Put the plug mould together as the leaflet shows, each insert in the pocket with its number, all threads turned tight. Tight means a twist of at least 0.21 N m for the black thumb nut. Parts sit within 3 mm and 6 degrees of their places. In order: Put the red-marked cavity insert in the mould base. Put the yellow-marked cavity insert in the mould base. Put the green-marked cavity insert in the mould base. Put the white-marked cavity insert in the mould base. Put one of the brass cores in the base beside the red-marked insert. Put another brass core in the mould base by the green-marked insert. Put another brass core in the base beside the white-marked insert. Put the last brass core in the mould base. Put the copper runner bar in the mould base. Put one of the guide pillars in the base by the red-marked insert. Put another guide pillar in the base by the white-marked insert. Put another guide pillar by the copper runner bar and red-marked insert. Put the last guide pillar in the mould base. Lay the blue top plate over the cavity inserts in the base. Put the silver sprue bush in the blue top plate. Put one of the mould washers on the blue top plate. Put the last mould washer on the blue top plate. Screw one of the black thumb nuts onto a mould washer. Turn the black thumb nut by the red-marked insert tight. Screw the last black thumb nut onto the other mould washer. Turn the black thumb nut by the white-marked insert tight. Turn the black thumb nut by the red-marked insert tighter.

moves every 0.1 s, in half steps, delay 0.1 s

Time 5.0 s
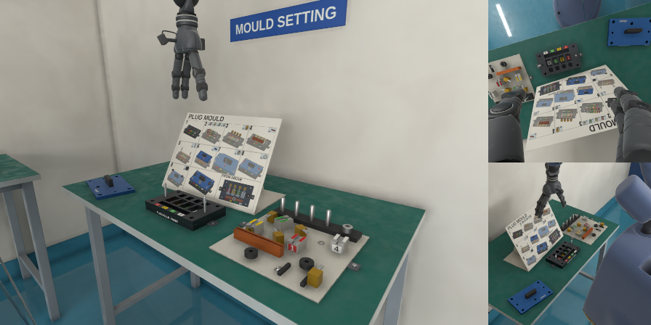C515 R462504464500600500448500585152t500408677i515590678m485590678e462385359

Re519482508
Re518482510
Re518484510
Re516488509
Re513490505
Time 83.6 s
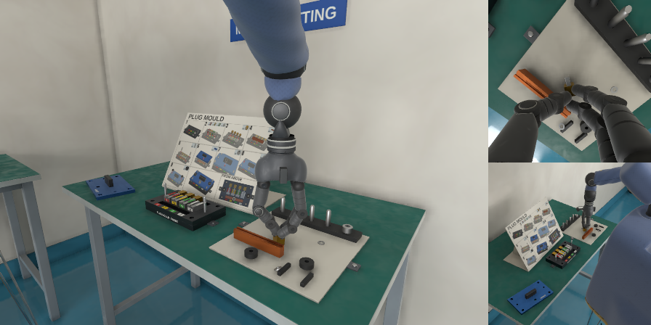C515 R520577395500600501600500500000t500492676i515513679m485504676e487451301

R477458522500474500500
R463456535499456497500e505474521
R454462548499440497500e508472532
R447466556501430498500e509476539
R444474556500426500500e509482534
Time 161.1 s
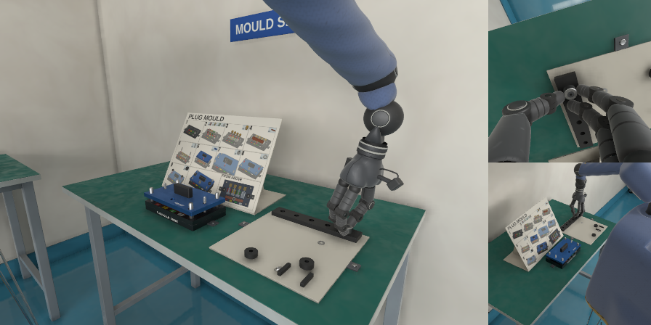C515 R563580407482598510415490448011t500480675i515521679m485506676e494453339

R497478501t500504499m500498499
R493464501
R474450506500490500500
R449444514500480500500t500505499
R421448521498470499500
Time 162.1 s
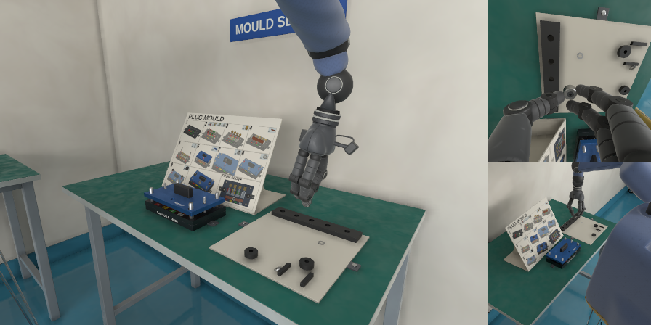C515 R535563414481598502440490421009t500480675i515519678m485505675e492437329

R384480530501456503500
R385482531499456502500
R385484531499456502500
R386486534499456502500
R387488532499456502500e500484538
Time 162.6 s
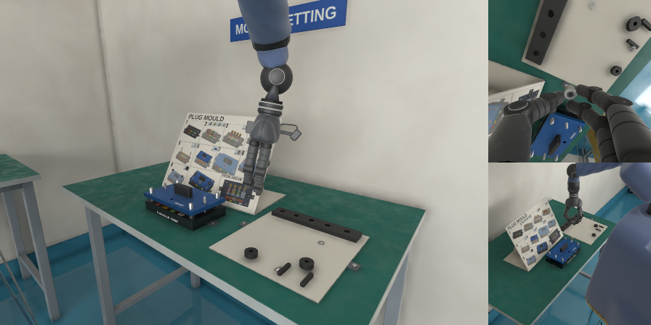C515 R502559422482598493482490402009t500480675i515519678m485505675e491428333

R383490532499454502500e498480549
R383490532501454503500e498484549
R385492531501456503500e498488554
R386498529499456502500e498492563
R386502529499456502500e496496571
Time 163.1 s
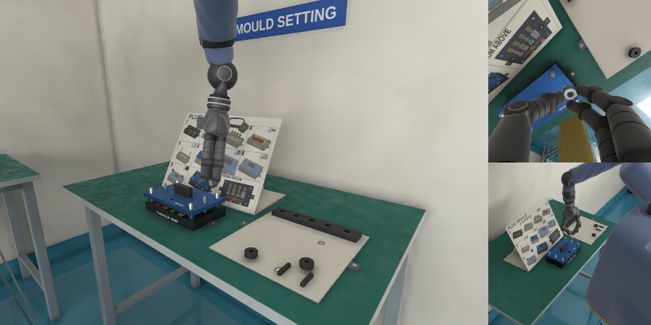C515 R474557429486598487520490402009t500480675i515519678m485505675e490424344

R393512529499460502500e497502569
R409518526499466502500
R439526517501478503500
R468526508502490501500
R487516500
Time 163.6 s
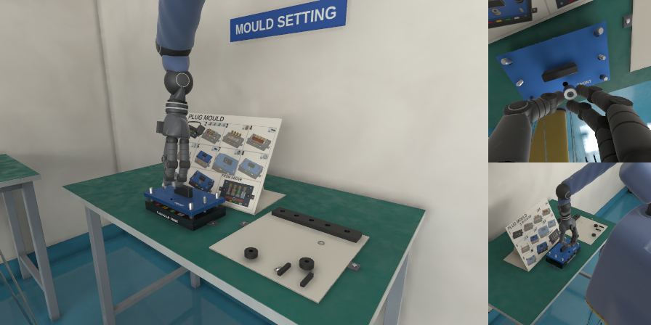C515 R450561436491598482551489414009t500480675i515519678m485505675e489424362

hold
hold
R498498504
hold
R497504501498498499500t500506498i500493498
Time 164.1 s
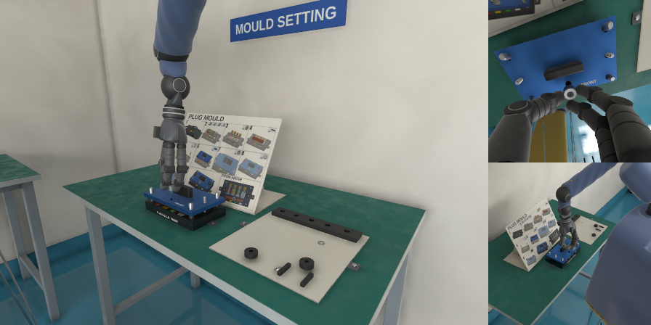C515 R449564436490598483552490415009t500480675i515519678m485505675e489426363

R496508500
R496512500498498499500
R497512501498498499500
R497510501
R497508501
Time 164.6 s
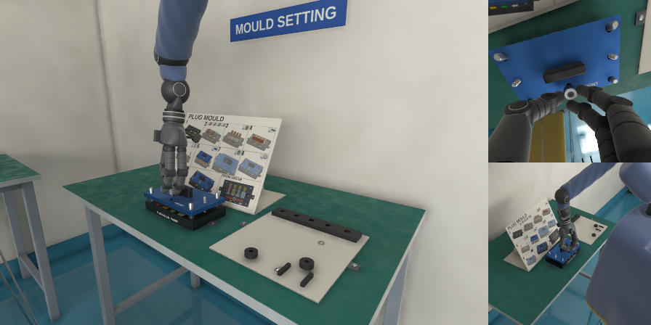C515 R449567436491598481553488416009t500481675i515520679m485505675e489428366

R497508501
R497508501
R497506501
R497504501
R497502501
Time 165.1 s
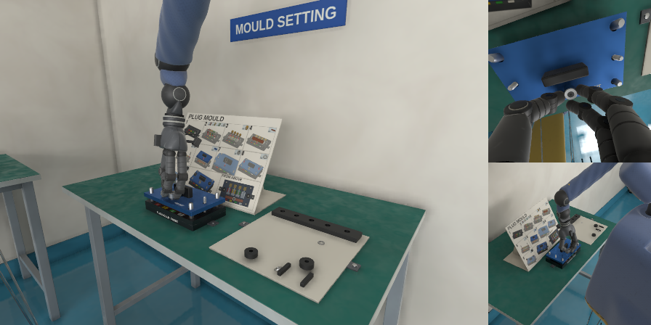C515 R449570436491598481553488416009t500481675i515520679m485505675e489430367

hold
hold
Rt500503499i500496499
Rt500499500i500499500
Rt500498500i500501500m500502500
Rt500497500i500502500m500503500
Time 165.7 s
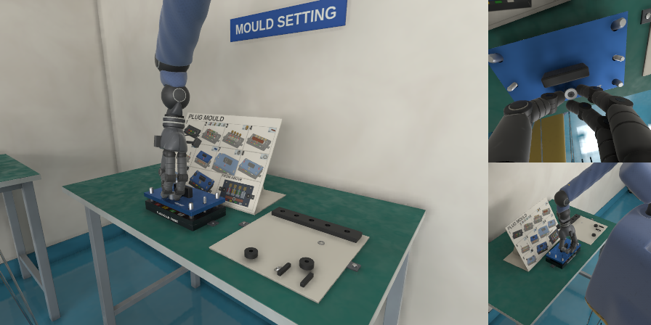C515 R449570436491598481553489416009t500481675i515521679m485505675e489430366

Rt500496500i500504499m500505500
Rt500493501i500505499m500511501
Rt500491501i500503499m500515502
Rt500490502i500501500m500513502
Rt500491502i500499500m500509502
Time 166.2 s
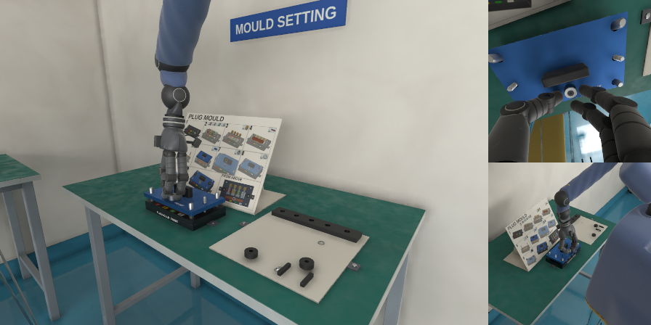C515 R449570436491598481553488416022t500476675i515526678m485515676e489430366

Rt500492502
R497496501
R497490501t500493502
R497478501t500495502m500501500
R497462501t500502500e495474497
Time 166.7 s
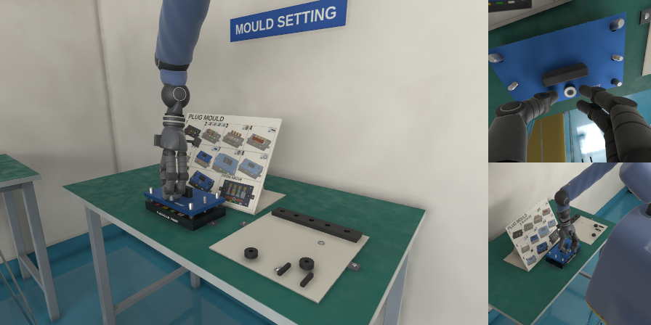C515 R449569436491598481553489416035t500467677i515525678m485524678e489430366

R497454501t500508499
R496452500
R497458501
R497470501
R497482501
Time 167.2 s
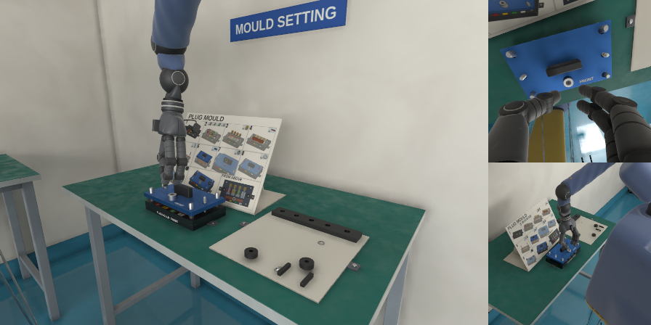C515 R448559436492598481553489416029t500473677i515525678m485524678e488422364

hold
hold
hold
Rt500497501i500503501m500503501
Rt500482506i500518505m500519505
Rt500458506i500539505m500539505
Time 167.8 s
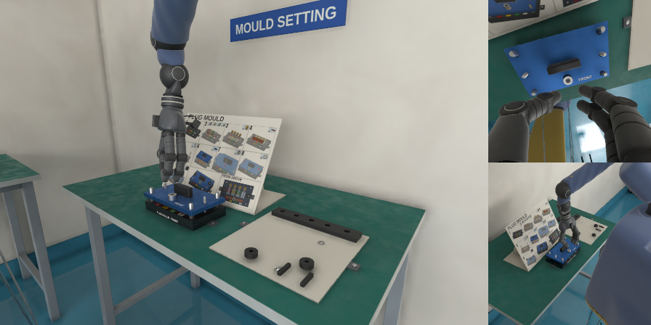C515 R449557436491598481553488416029t500473677i515525678m485525678e488421363

Rt500447501i500556500m500556500
Rt500457495i500543496m500543496
Rt500476494i500529494m500529494
Rt500486495
Ri500506498
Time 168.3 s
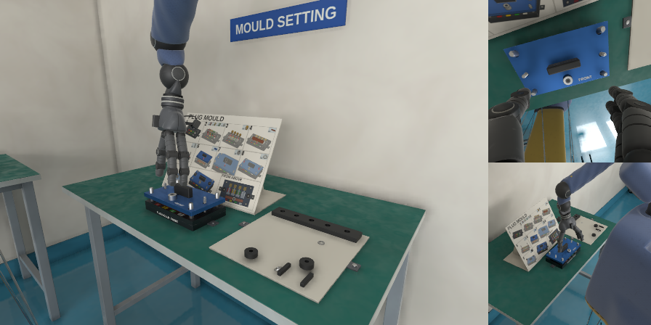C515 R448557436491598481553488416148t500414679i515585680m485584680e488421363

hold
Rt500499500
R501498498500502500500t500510501i500492500m500492500
R509498496501508498500t500513501i500488500m500488500
R521500491501516498500t500511500i500489500m500489500
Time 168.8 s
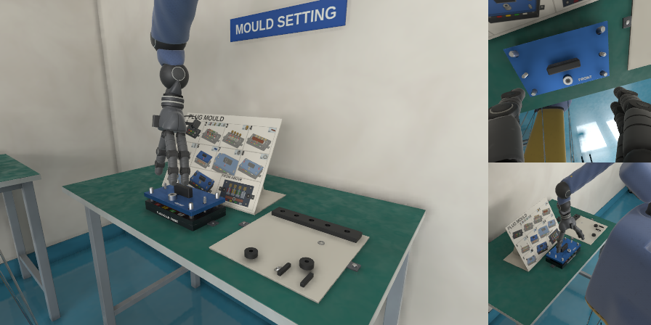C515 R449557436491598481553488416152t500409677i515588679m485588679e488421363

R534502487501524498500t500508499i500490499m500490499
R547504480503532499500t500507499i500490499m500490499
R559506475504542497500t500506499i500489499m500490499e509516430
R568506471502546496500t500507500i500488500m500488500
R570506472503548495500t500507500i500487500m500487500
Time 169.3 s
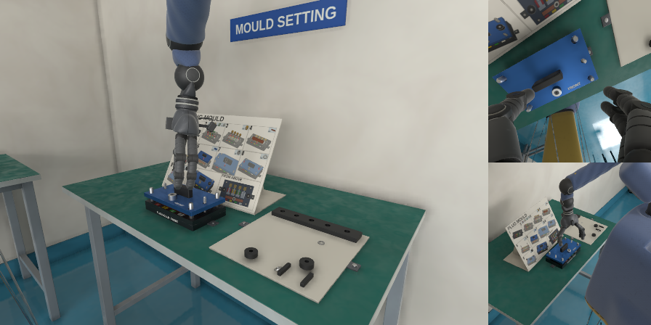C515 R462558431488598486525490404118t500426676i515567678m485568678e490424347

R567508473503548495500t500508500i500487500m500487500
R567508473503548495500t500508500i500488500m500488500
R570508472503548495500t500509500i500488498m500488498
R568508471503548495500t500509500i500488493m500488493e497518446
R568508471500548496500t500510500i500488488m500488488
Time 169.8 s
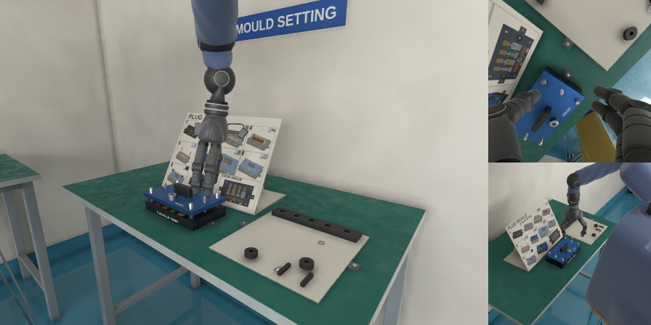C515 R479561424487599494484492402090t500437677i515550677m485550677e491429332

R567506473500548496500t500510500i500487485m500487485
R570508472501548494500t500510499i500489489m500489489
R570510472499548493500t500512491i500490494m500490494
R568510471499548493500t500512486i500491498m500491498
R565510472498548495500t500512485i500489500m500489500
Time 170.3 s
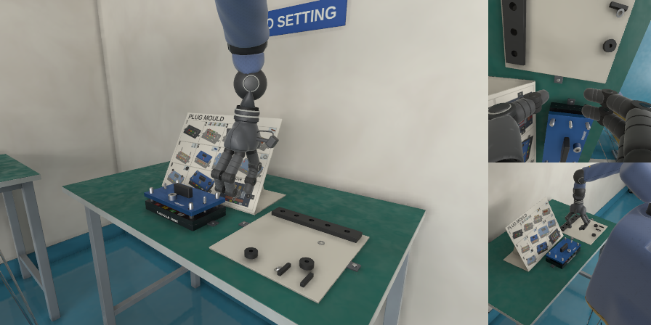C515 R500564416490599500439494421050t500456672i515529660m485529660e490435318

R567510473498548495500t500511490i500495500m500495500e498516478
R569512474498548495500t500508495i500495500m500495500e499514486
R567512473497546494500t500506499
R565512472497546494500t500505500
R566514474497548494500t500506500
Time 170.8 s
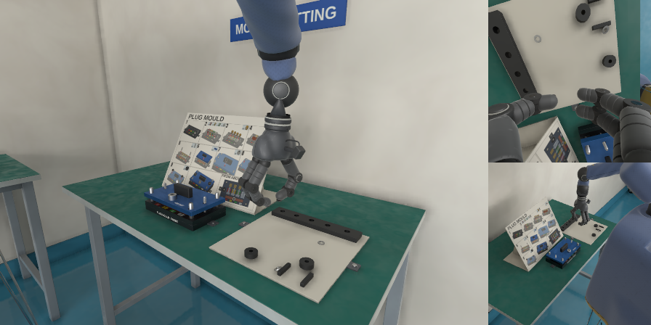C515 R518568409493600502412495452028t500470658i515521660m485521660e489438314

R566516474498548495500t500507500
R566516474498546495500
R564518474496546495500t500501499i500498499m500498499
R557520479496542495500t500502500i500499500m500499500e506520522
R546524482496534495500t500501499
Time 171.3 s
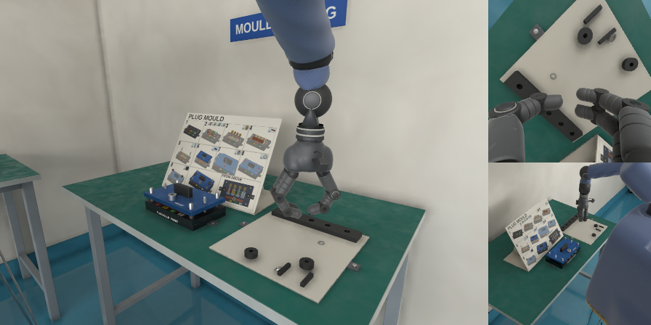C515 R537573402498600501400498495019t500478659i515519660m485520660e490444313

R533520486497524496500t500502500i500501500m500501500
R518518492499514497500t500501500i500501500
R506512497499506497500
hold
hold
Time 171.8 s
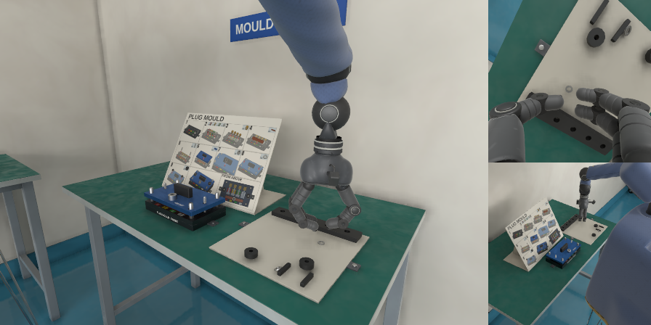C515 R545579398499600500401499515018t500479658i515520660m485520660e491448316

R497496501500500500500
R498496499
hold
hold
R496506503
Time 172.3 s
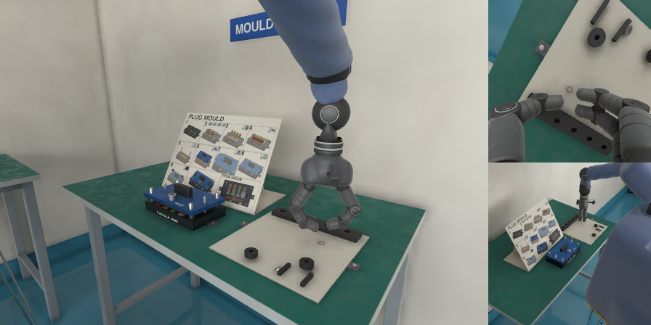C515 R545579398499600500401499515018t500479658i515520660m485520660e491448316

R498518504501500498500
R498524504
R497522501
R496518503
R496516503
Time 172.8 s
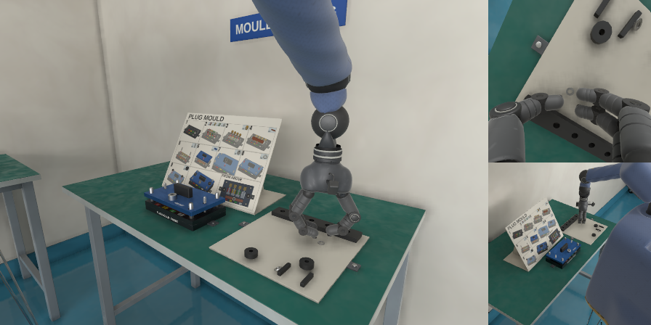C515 R546584399500600500401500515018t500479658i515520660m485520660e491451317

R497512501
R497508501
R497504501
R497502501
hold
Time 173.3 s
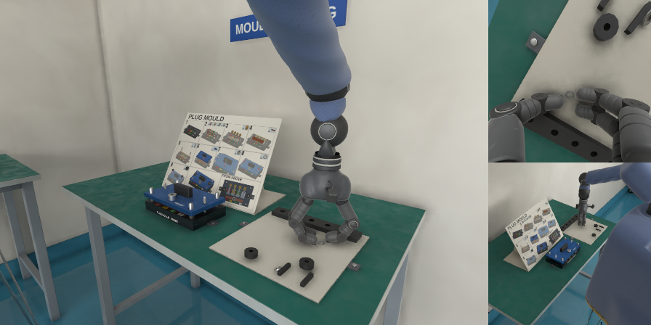C515 R545588399500600500401500515018t500479658i515520660m485520660e491453318

Rt500504500i500496500m500496500
Rt500505500i500495500
Rm500496500
Rt500503500i500495500m500496500
Rt500503500i500496500m500496500
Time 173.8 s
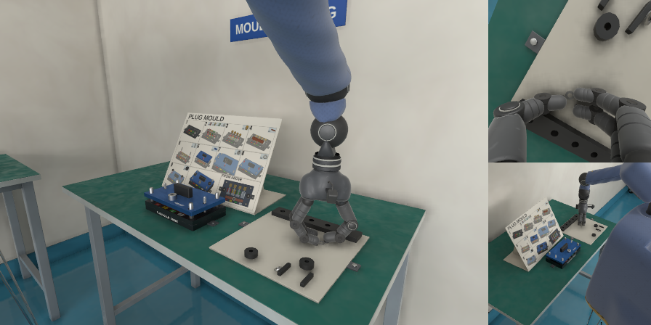C515 R545588399500600500401500515009t500484658i515515660m485516660e491453318

Rt500498500i500500501m500496500
Rm500496500
Ri500501500m500496501
Rm500496500
Rt500501500i500499500m500501500
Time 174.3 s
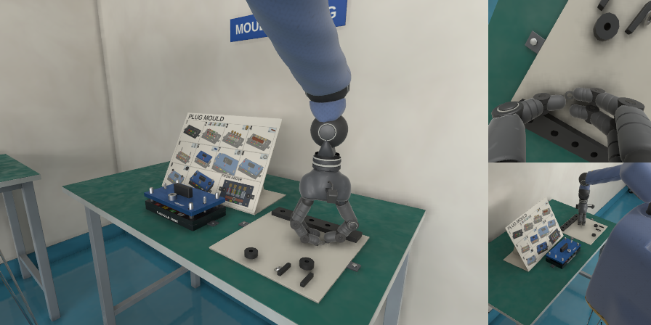C515 R545588399500600500401500515007t500482658i515514660m485510660e491453318

Rt500504499i500497499m500500499
Rm500500499
Ri500497499
Rt500503499m500499500
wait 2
R495482502
R487466507
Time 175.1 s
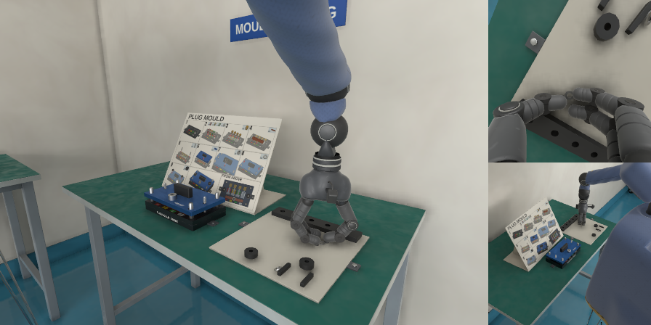C515 R546588399500600500401500515005t500484658i515514660m485509659e491453318

R463450521e498476495
R434444537500502500500e498472495
R411446552e500476504
R397454560500502500500
R390464563
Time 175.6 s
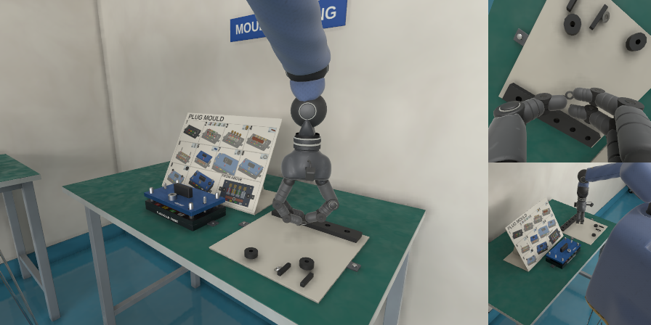C515 R533577406501600500401501516004t500484658i515514660m485509659e491446316

R390470563499502502500
R389474567499504502500e507492542
R387476566e506488547
R385476565501502503500
R385478565501502503500
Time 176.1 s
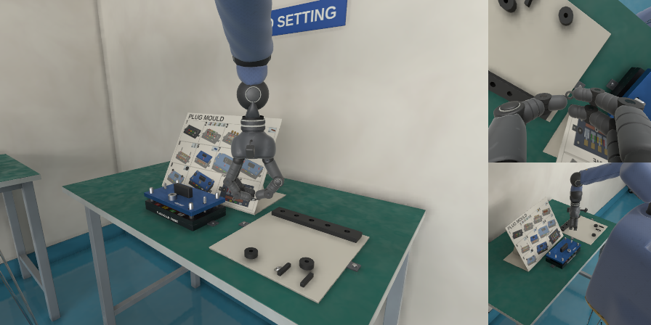C515 R504569423501600500402501519004t500484658i515514660m485509659e492443324

R385480565
R387484566499502502500e505496575
R386486568e503492583
R386486568499502502500e498470592
R384488567502504501500e492468598
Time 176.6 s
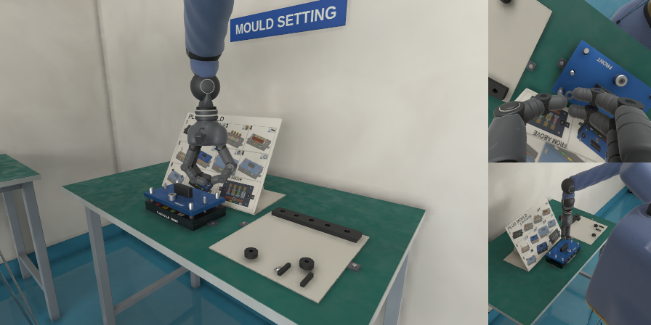C515 R470565442501600500402501521004t500484658i515514660m485509659e493439348

R386488563e492486591
R396492557e491504584
R408496552499502502500i500495498m500499500e489510583
R431500540e491512563
R457504525e495512534
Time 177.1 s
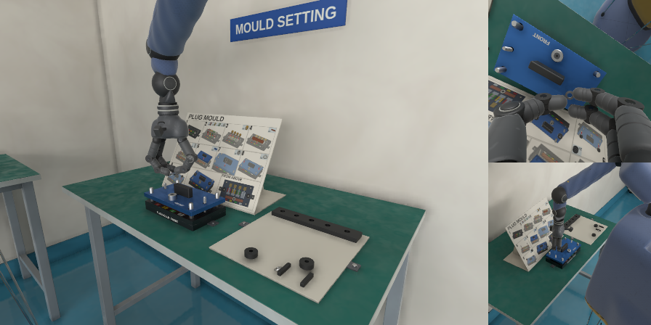C515 R445563457501600500403501523004t500484658i515514660m485508659e490437369

R478502511e499508511
hold
R497496501502500501500
R497498501
R497500501
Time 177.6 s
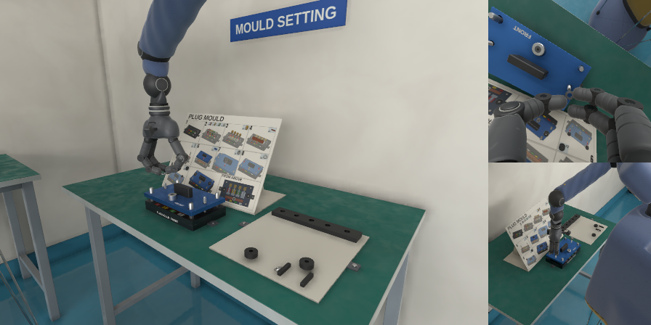C515 R439564460500600500403500523004t500484659i515514661m485508659e489438374

R499504502
R500510500
R500514500
R497512501
R497510501
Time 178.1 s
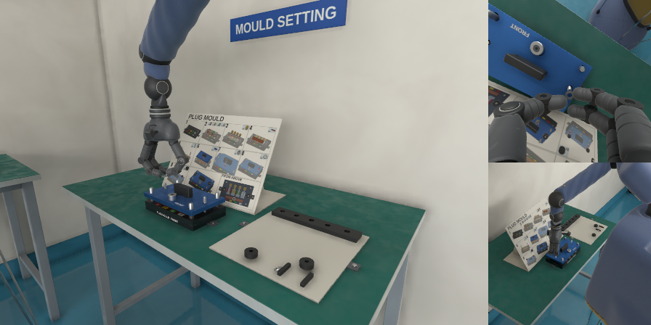C515 R440566460500600500403500523004t500484659i515514661m485508659e489440374

R497510501
R497510501
R496508498
R498508499
R497506501
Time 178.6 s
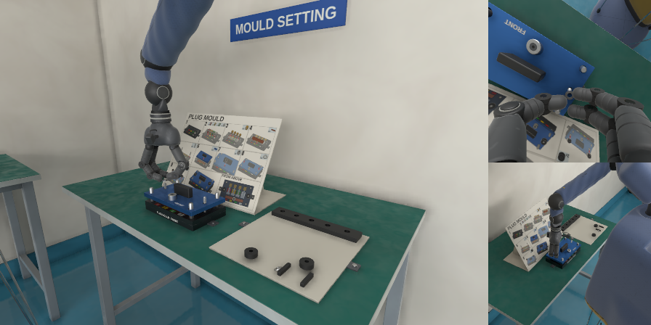C515 R440569460500600500403500523004t500484659i515514661m485508659e490442375

R497502501
hold
hold
R497502501
R497506501
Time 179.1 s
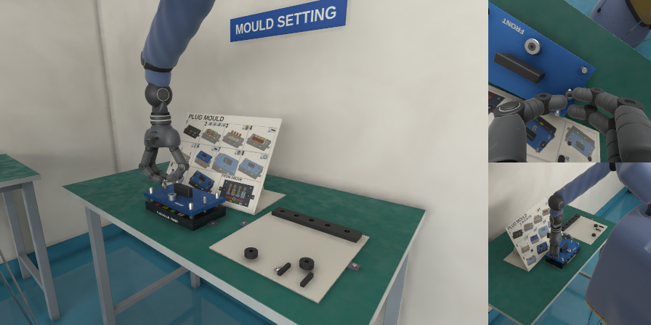C515 R440571460500600500403500523004t500484659i515514661m485508659e490444375

R496508500
R497508501
R498510499
R498510499
R497508501
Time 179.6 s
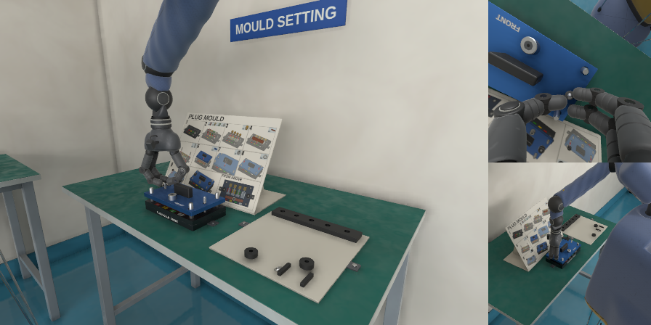C515 R440574460500600500403500523004t500484659i515514661m485508659e490446375

R497506501
hold
R497500501
hold
hold
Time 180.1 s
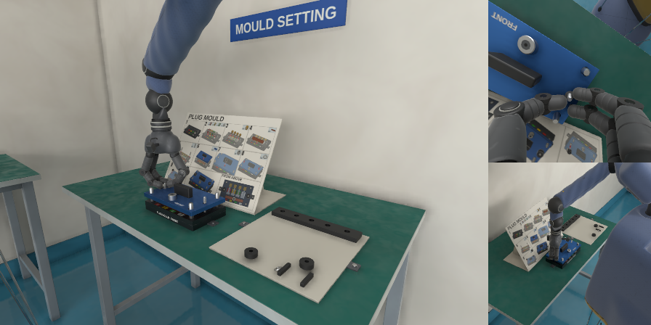C515 R440575460500600500403500523004t500484659i515514661m485508659e490447375

Rt500502499i500496498
Rt500501500i500499499
Rt500499500i500501500m500501500
Rt500498500i500502500m500503500
Rt500496500i500504500m500504500
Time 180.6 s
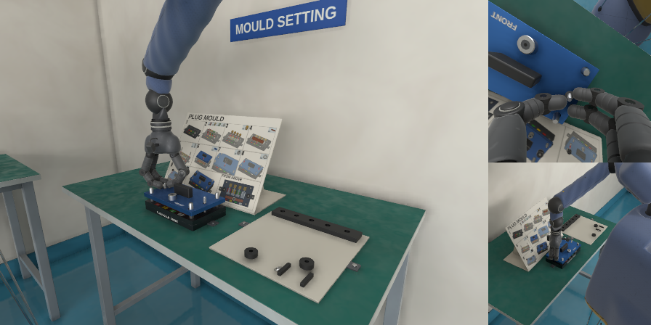C515 R440575460500600500403500523005t500484659i515514660m485508659e490447375

Rt500498500i500503500m500508501
hold
hold
hold
Rm500501500
hold
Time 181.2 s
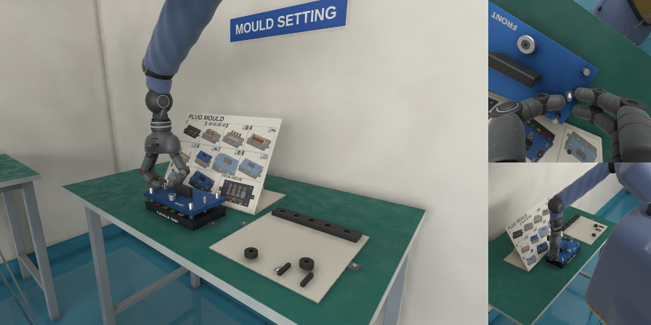C515 R440575460500600500403500523013t500481659i515517661m485517660e490447375

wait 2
R498482499t500498500i500502500m500503500
R503464495498498499500e501472489
R520452476498492499500t500498500e505460466
R540448456499486502500e509460430
R561458433499478502500e511470404
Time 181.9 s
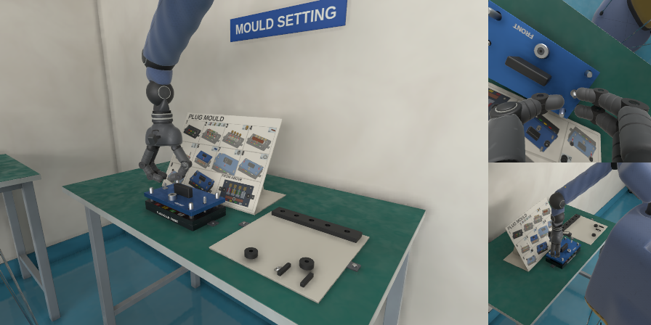C515 R443567456500600500402500519017t500479659i515519661m485519660e490441372

R573474419500474500500e510478389
R581486414500470500500e508484381
R582498412498470499500e503494390
R580502416498472499500e499496393
R580506416498470499500e495500395
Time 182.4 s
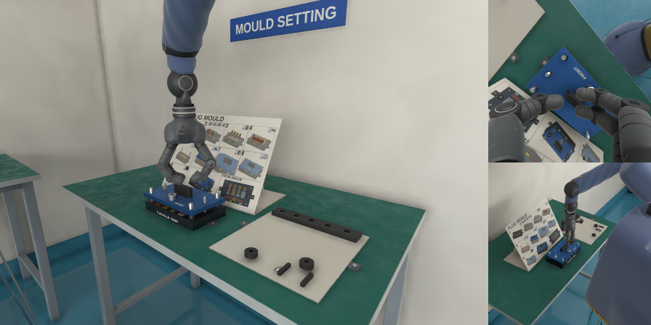C515 R464563434500600500400500494018t500479659i515519661m485520660e492435343

R578512415498470499500e493506396
R580514411499470497500e488506400
R579516413501472498500e484506407
R580518411498472499500
R580518416498472499500
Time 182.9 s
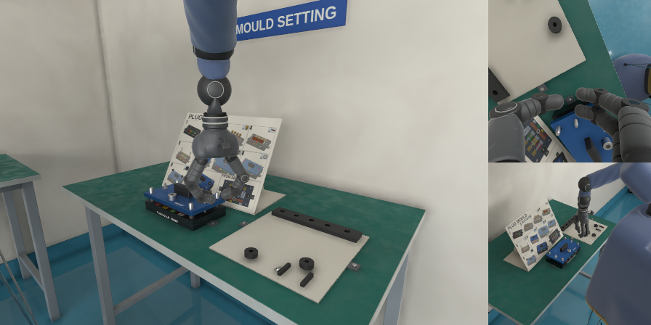C515 R486568411500600500406500467018t500479659i515519661m485520660e489435316

R580520416499470497500
R578524415501470498500e480512428
R576526414501472498500e481512439
R570524422498474499500e483536439
R560524435498478499500e486544449
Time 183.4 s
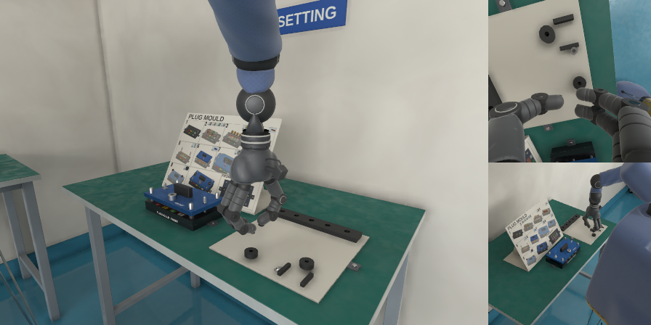C515 R507574388499600500418500443018t500479659i515519661m485520660e484438296

R545520451499484497500e490524472
R527514471499490497500e495512488
R509504487
hold
R497498501
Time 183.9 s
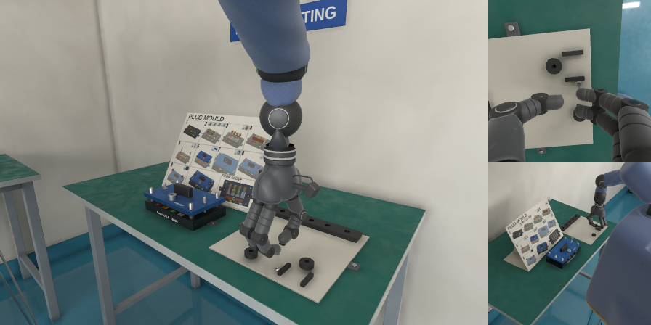C515 R516579379500600500424500434018t500479659i515519661m485520660e482444289

hold
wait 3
R498496504
hold
hold
hold
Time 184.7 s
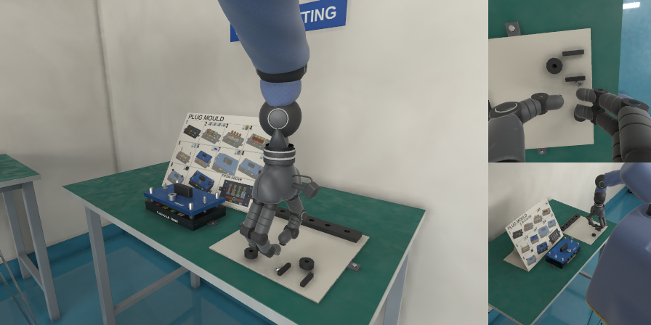C515 R516579379500600500424500435018t500479659i515519661m485520660e482444289

R496498498495492497500
R497500496488484496500
R496502495481474494500
R495504493473466487500
R494504490468458483500
